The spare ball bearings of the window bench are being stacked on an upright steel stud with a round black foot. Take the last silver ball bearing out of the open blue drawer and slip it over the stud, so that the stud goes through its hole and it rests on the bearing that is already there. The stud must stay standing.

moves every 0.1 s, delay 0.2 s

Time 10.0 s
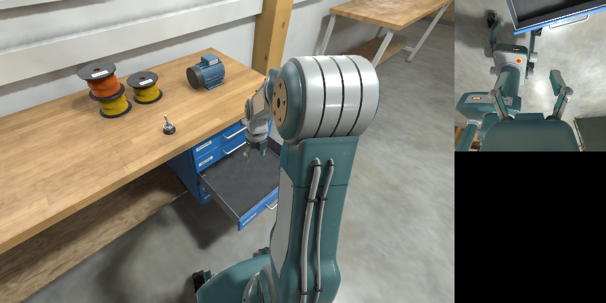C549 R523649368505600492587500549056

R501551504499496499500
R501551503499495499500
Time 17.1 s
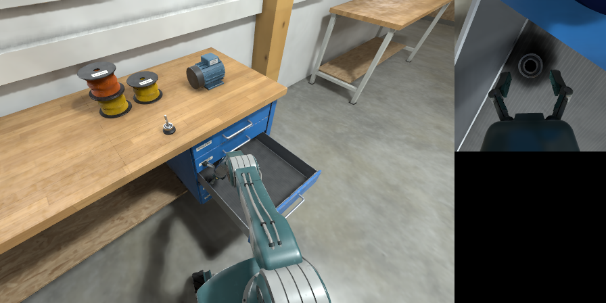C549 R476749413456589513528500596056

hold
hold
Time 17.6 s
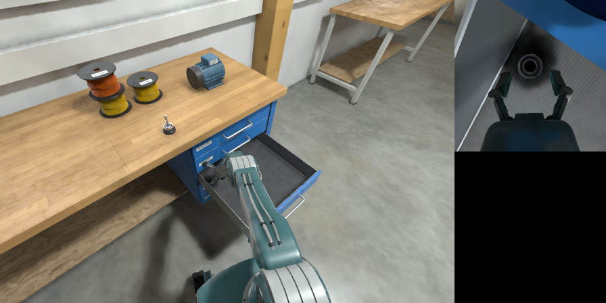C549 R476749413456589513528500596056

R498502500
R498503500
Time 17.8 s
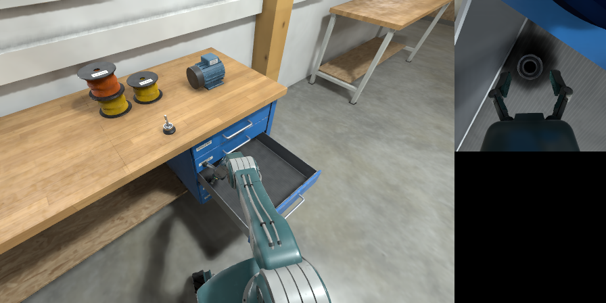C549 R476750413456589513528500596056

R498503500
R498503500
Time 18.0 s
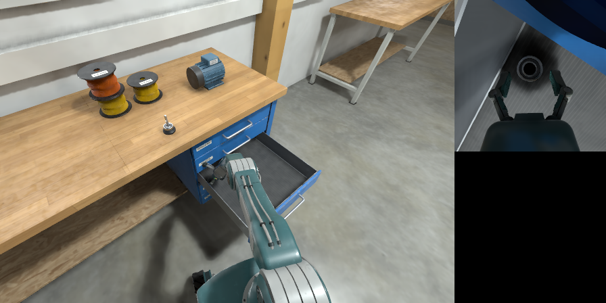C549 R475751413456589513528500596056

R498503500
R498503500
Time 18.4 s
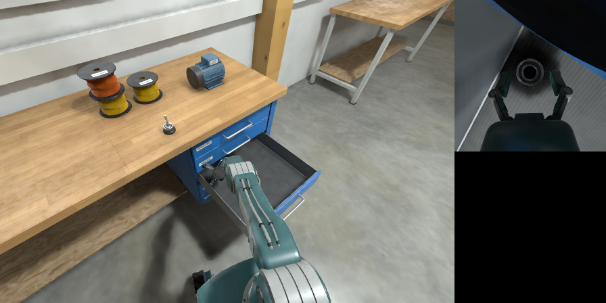C549 R474753414456589513528500596056

R499501499
hold
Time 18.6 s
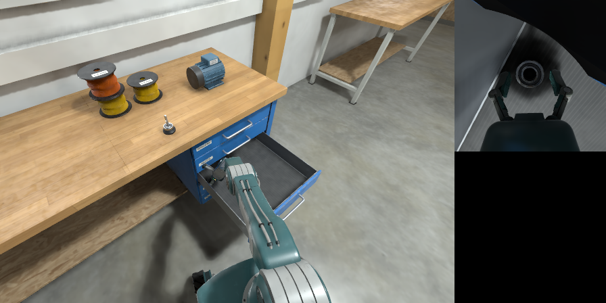C549 R473754414456589513528500596056

hold
hold
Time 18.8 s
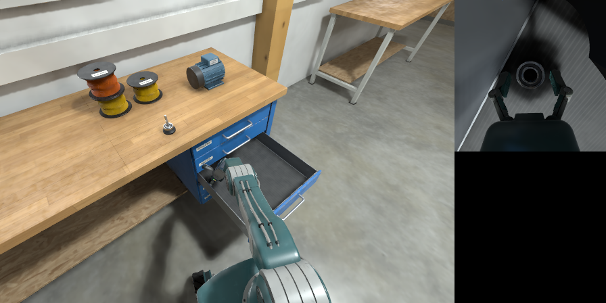C549 R473755414456589513528500596056

R501498500500500500460
R501498500500500500460
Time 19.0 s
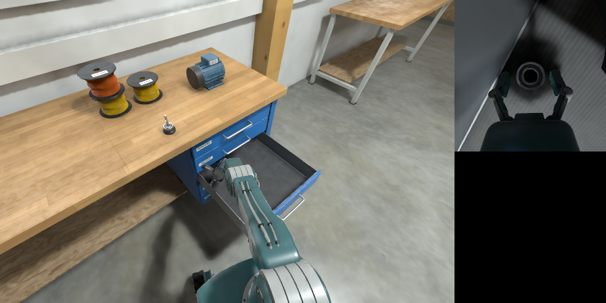C549 R473755414456589513528500596056

R501498499500500500460
R500498499500500500460
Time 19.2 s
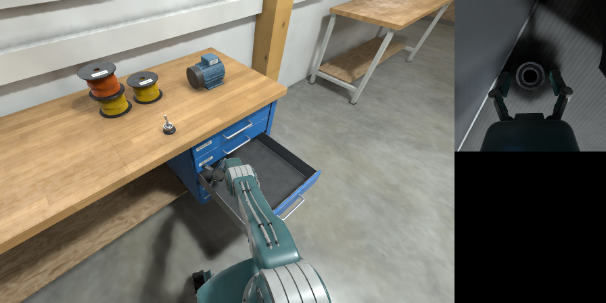C549 R473755414456589513528500596048

R500499499500500500490
R500499499500500500490
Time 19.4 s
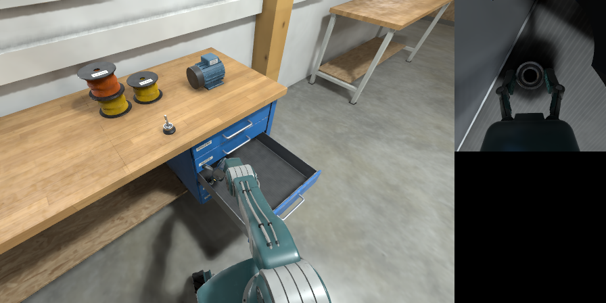C549 R473754414456589513528500596041

R501499499500500501490
hold
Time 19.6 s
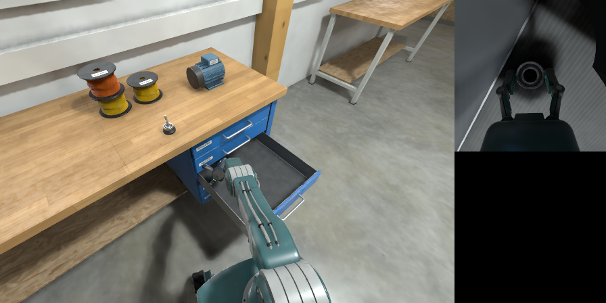C549 R473754414456589513528500596041

hold
R500499499
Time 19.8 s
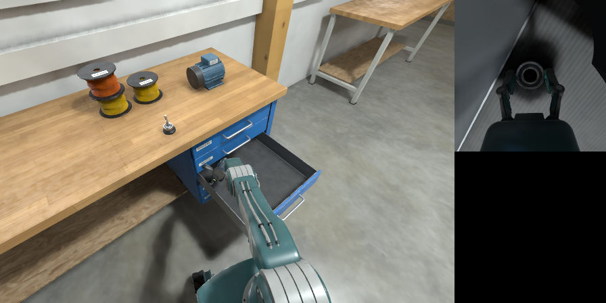C549 R473754414455588513528500596041

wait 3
R502495499
R505489498
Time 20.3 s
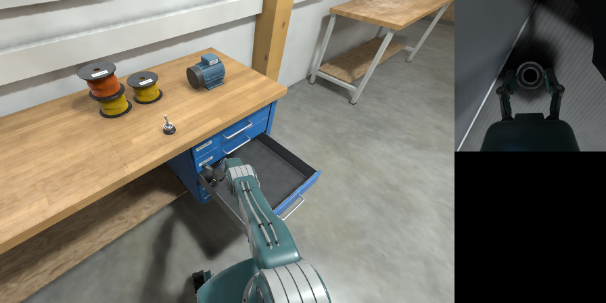C549 R473754414455588513528500596041

R509480497
R513472496
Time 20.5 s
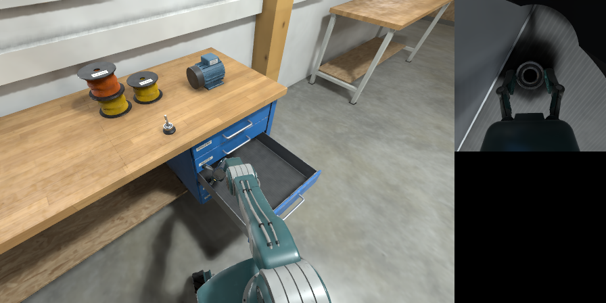C549 R474753414455588513528500596041

R518464495
R521457493
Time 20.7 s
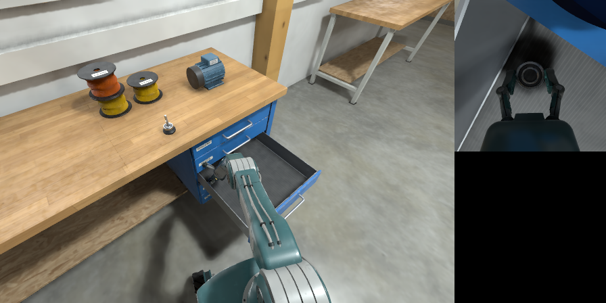C549 R477747413455588514529500596041

R521452492
R520450491
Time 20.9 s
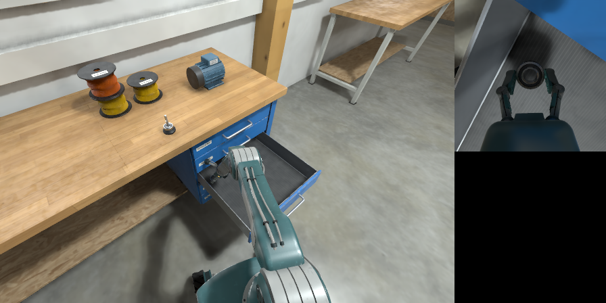C549 R481738411455588514529500596041

R517449489
R513448488
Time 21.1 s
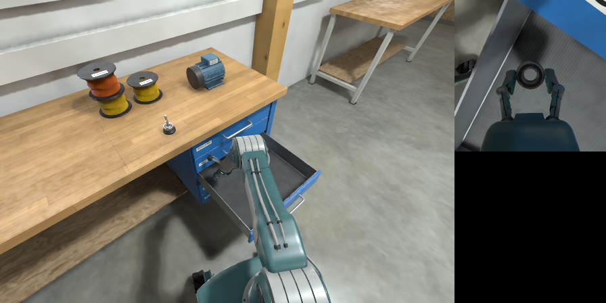C549 R486728410455588514529500596041

R509447486
R506447485
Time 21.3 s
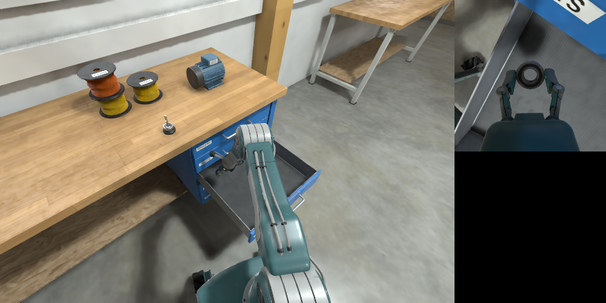C549 R489717407455588514529500596041

R504448484
R503447483
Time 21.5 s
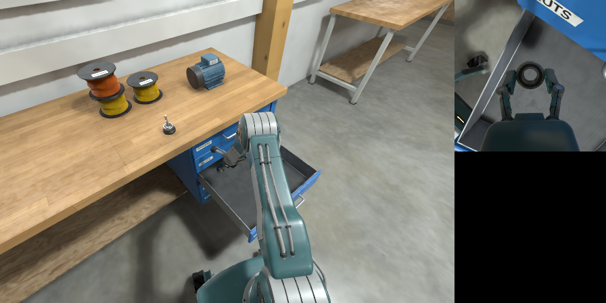C549 R490706404455588514529500596041

R503447484
R503447484
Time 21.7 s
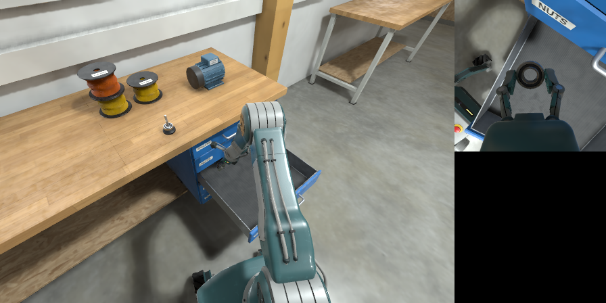C549 R491694400455588514528500596041

R503447484
R502447484
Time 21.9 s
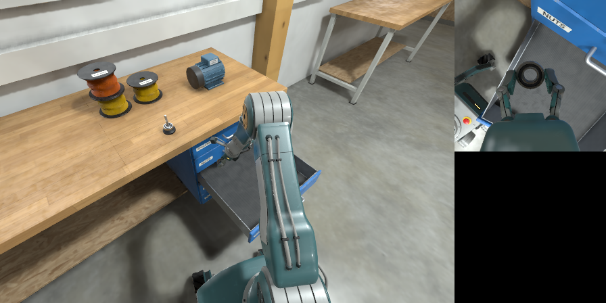C549 R491683397455588514529500596041

R501447485
R500447486
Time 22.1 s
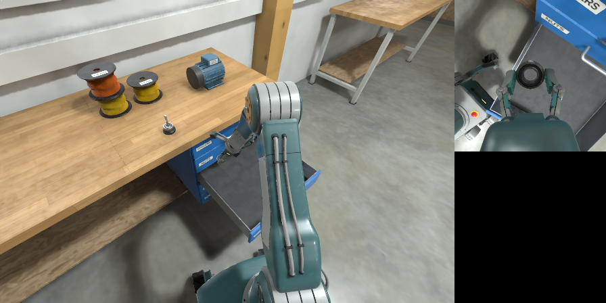C549 R492672393455588514529500596041

R496447488
R492446491
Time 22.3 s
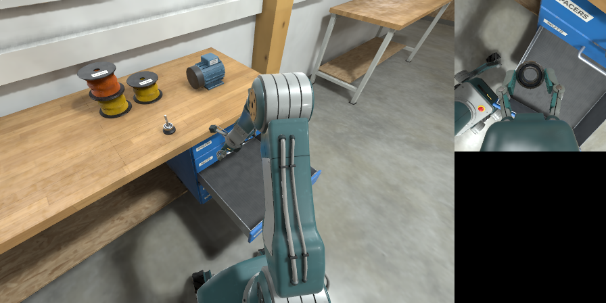C549 R492661390455588514529500596041

R486448496
R479450501
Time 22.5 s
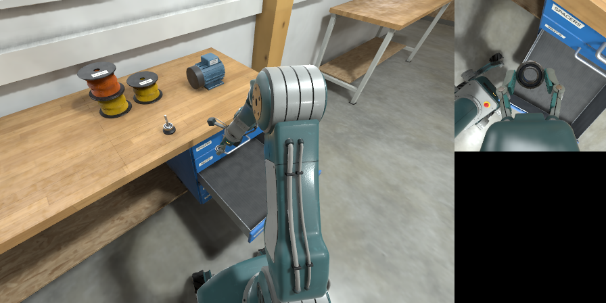C549 R490649388455588513529500596041

R472456507
R466463513
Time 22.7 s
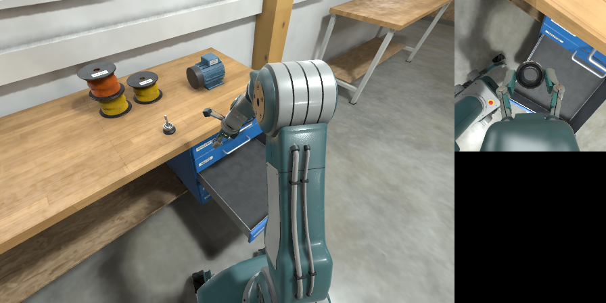C549 R486638388455588513528500596041

R461471519
R458478523
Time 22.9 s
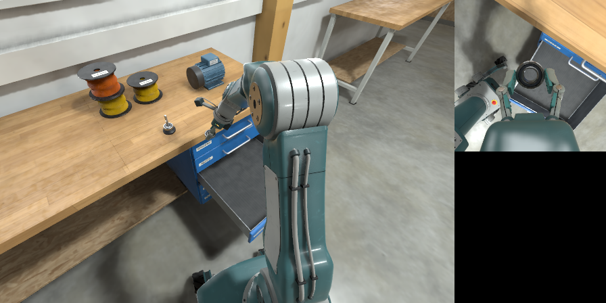C549 R478630391455589513528500596041

R457485525
R457491526
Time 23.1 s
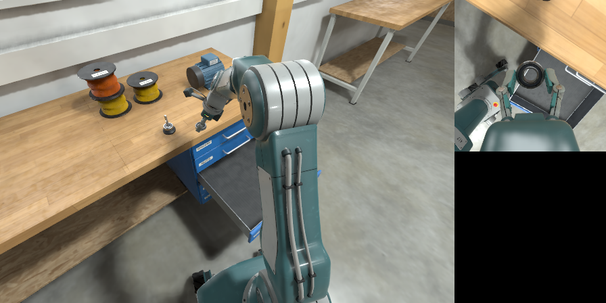C549 R469625396456589513528500596041

R460495526
R465498524
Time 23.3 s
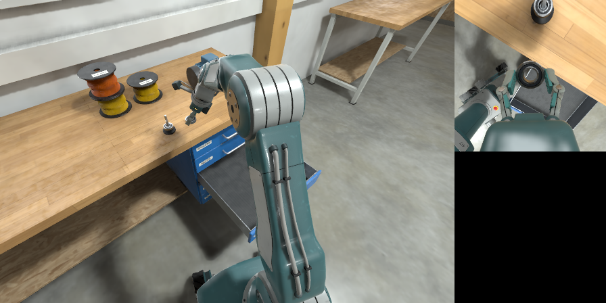C549 R459623402456589513528500596041

R472500520
R478500515
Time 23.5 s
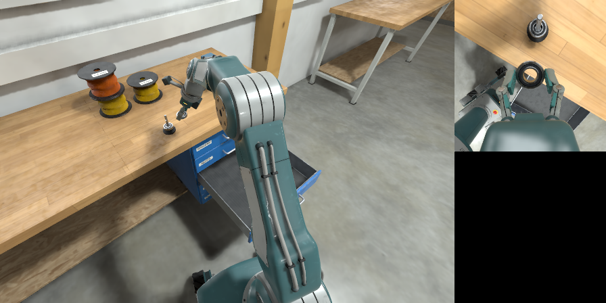C549 R451623408455589513528500596041

R484500511
R490500508
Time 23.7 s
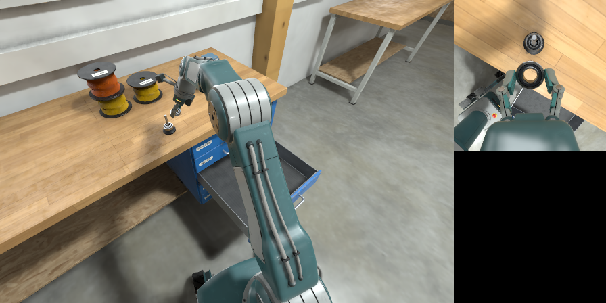C549 R445624411455589513528500596041

R496499504
hold
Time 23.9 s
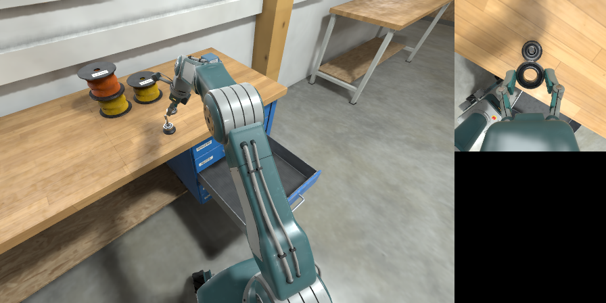C549 R443624413455588513528500596041

R501498499
hold
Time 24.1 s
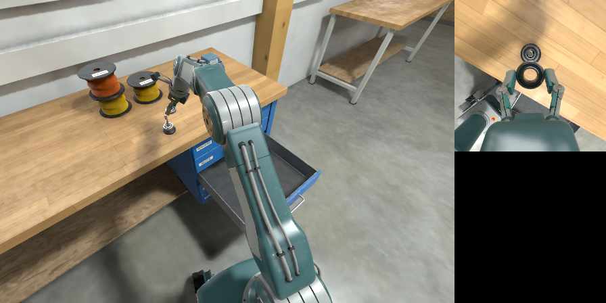C549 R442624414455588513528500596041

hold
hold
R502498499
hold
R502498500
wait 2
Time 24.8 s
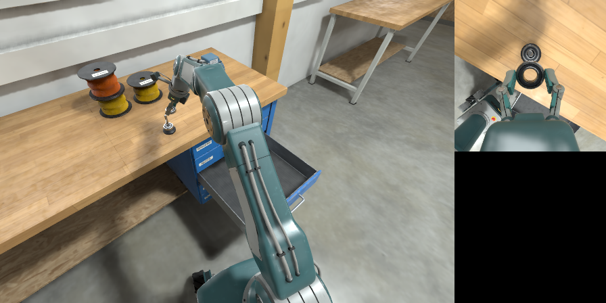C549 R442624413455588513528500596041

hold
R498500500
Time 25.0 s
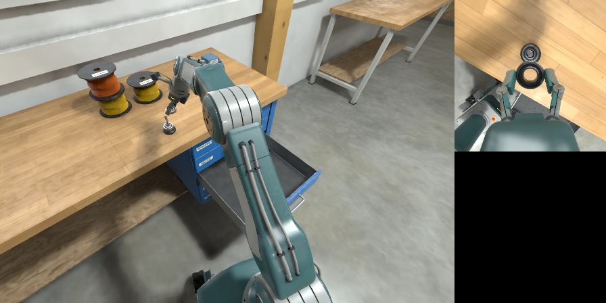C549 R443624414455588513528500596041

R493502501
R489504502
R486504503
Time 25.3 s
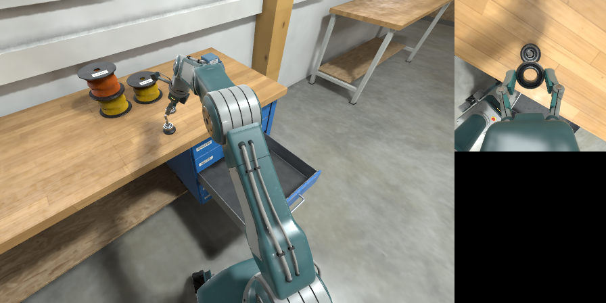C549 R441625414455588513528500596041

R487505503
R491506502
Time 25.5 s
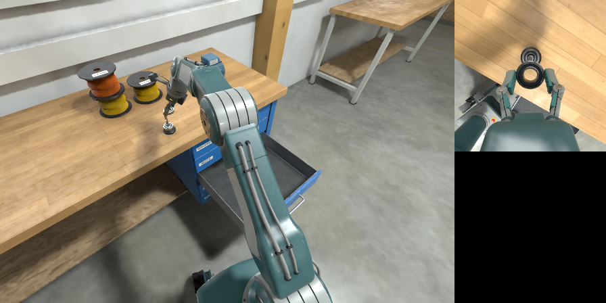C549 R438626415455588513528500596041

R496508501
R499509500
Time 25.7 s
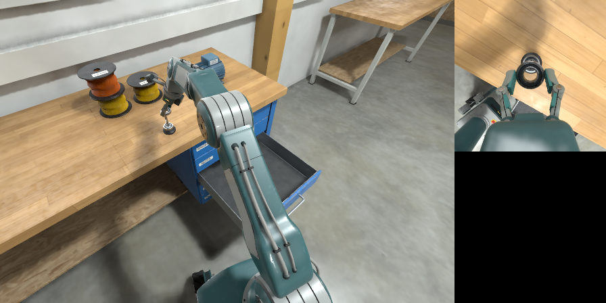C549 R436628415455588513528500596041

R501512499
R501514499
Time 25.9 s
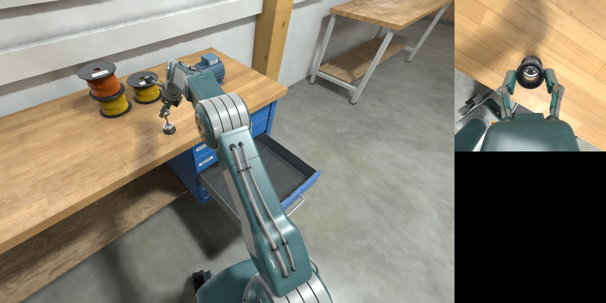C549 R435630416455588513528500596041

R502515499
R502516499
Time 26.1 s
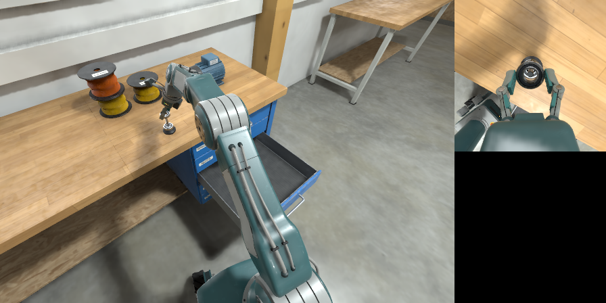C549 R435633416455588513528500596041

R502515500
R501514499
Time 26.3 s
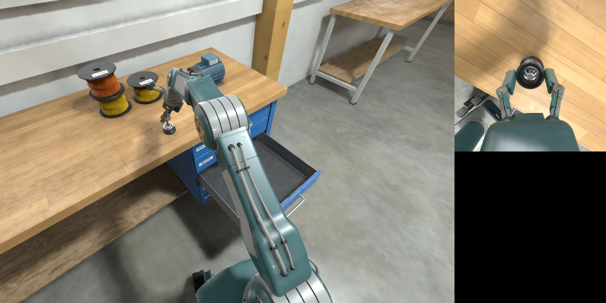C549 R435637416455588513528500596041

R501511499
R501507499
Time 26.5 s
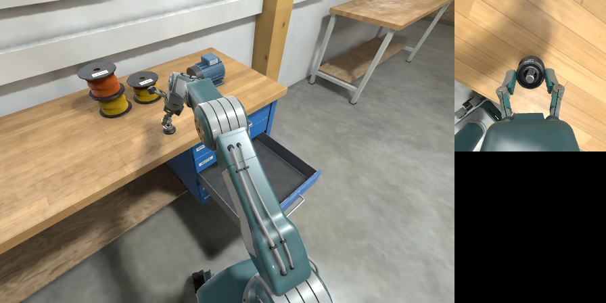C549 R435641416455588513528500596041

R501504500
R501502499
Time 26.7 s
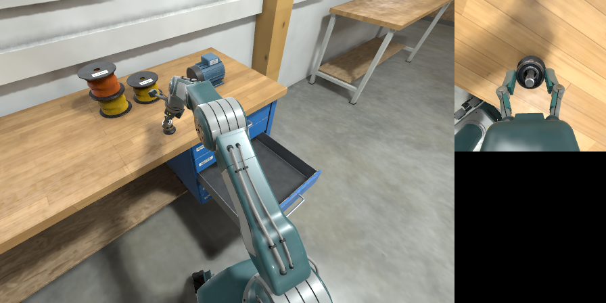C549 R435644416455588513528500596041

hold
hold
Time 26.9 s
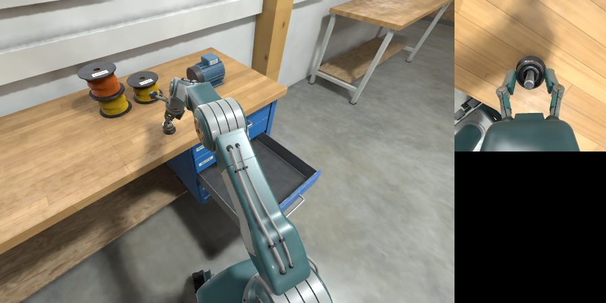C549 R435645416455588513528500596041

hold
R502498500500499500517
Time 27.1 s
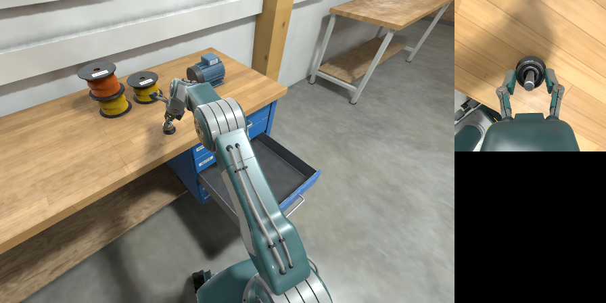C549 R435645416455588513528500596041

hold
hold
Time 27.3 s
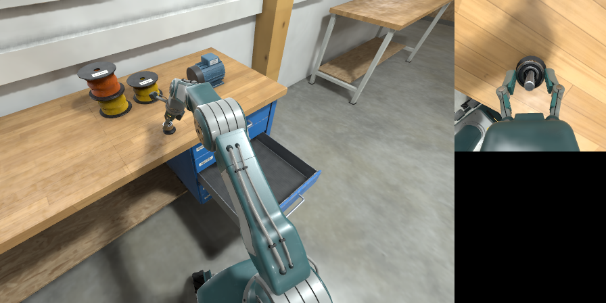C549 R435645416455588513528500596041

hold
R501494499
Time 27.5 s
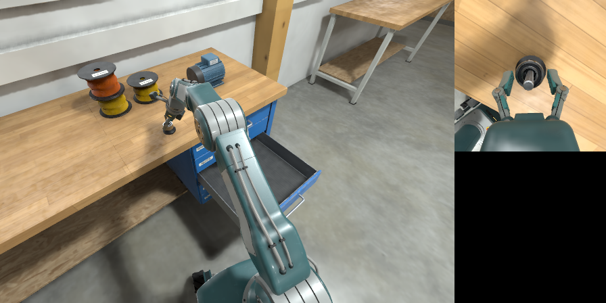C549 R435645416455588513527500596058

R501486499
R501475499
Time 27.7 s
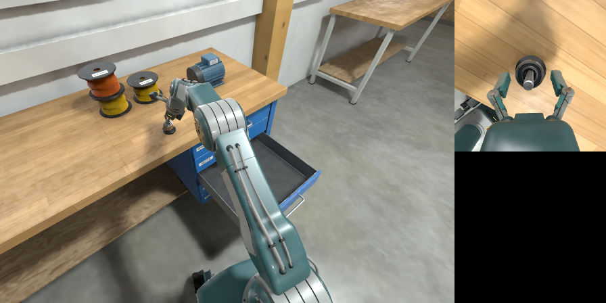C549 R435645416455588513528500596058

R501465500
R501457499
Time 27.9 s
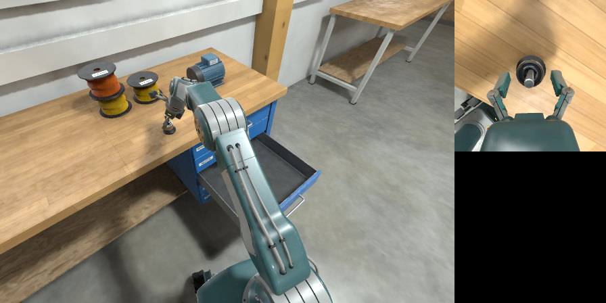C549 R435641416455588513528500596058

R502452498
R506453493
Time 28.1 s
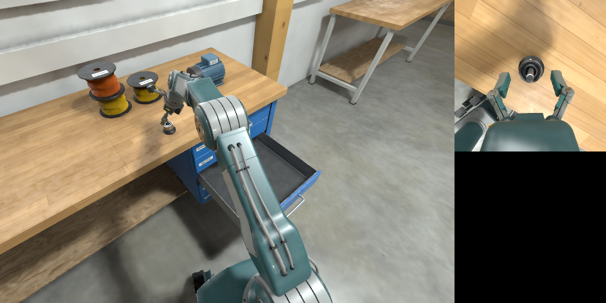C549 R435633416455588513528500596058

R515458484
R521469476
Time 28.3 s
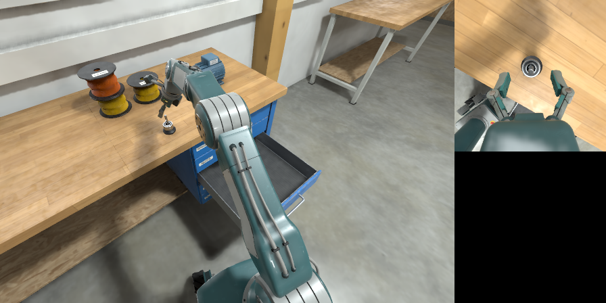C549 R435623415455588513528500596058

R523482472
R522492474
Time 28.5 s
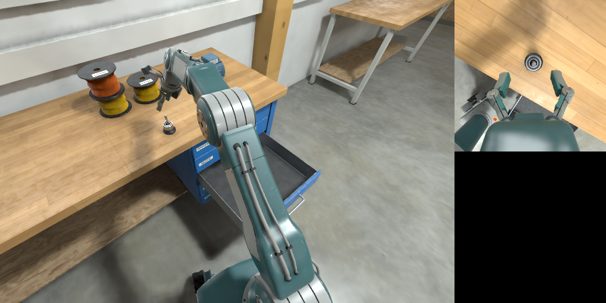C549 R439614411455588513528500596058

R518495480
R512497487
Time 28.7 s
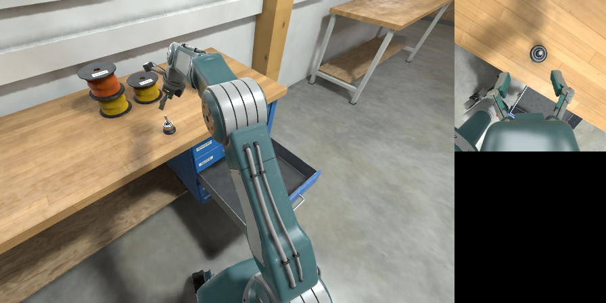C549 R443612405455588513528500596058

R506499494
hold
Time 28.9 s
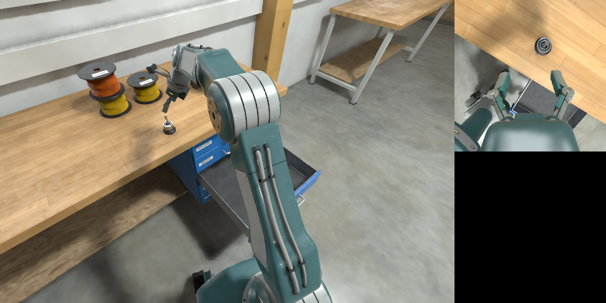C549 R447611401455588513528500596058

hold
hold
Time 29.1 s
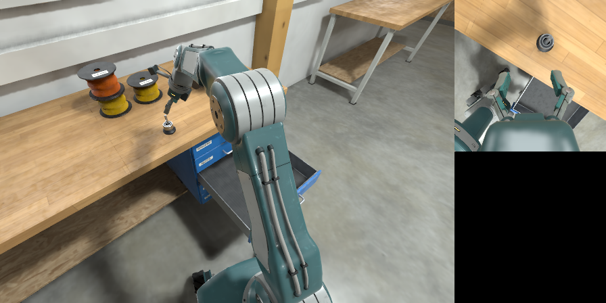C549 R447612400455588513528500596058

R510504496500501499497
R521511492500503498500
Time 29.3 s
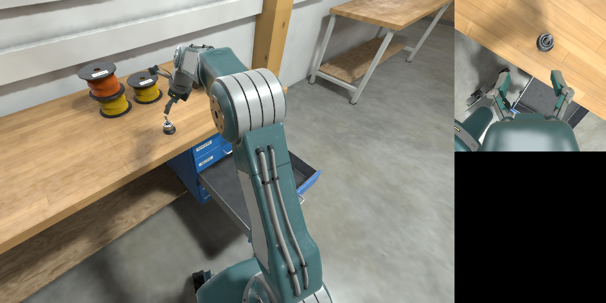C549 R447612400455588513528500596058

R530516489499504498500
R537520487499504497500
